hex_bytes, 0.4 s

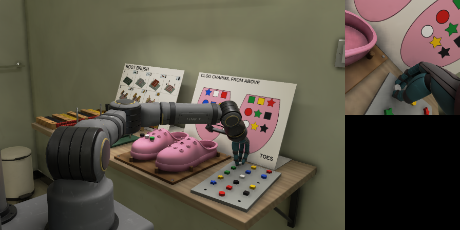R 241 407 1004, 0 100 1, 69 -1 73, 12, tips 12 25 105, 21 49 106, 6 50 105. Base. Camera 420, 1 24 97, 100 -3 0

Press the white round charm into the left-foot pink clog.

7FD8037F7800800800FFF7FF8117F08087ED7FC7F47E87F9800800800
